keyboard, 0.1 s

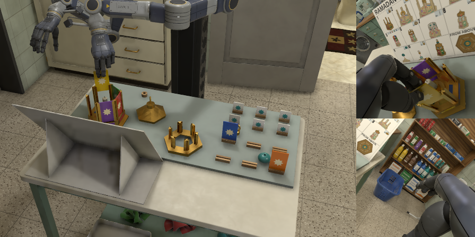R -532 809 1460, -11 90 -41, -23 -43 -87, 96, tips 15 -12 123, 21 106 124, 4 106 125, -13 107 122, -28 104 102. L -279 782 1235, 0 100 -8, -27 8 96, 0, tips 15 -41 124, 24 -51 126, 6 -52 125, -10 -43 56, -22 -42 51. Base. Camera 1813, 0 63 78, 100 -1 0

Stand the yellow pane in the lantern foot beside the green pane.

L> f11
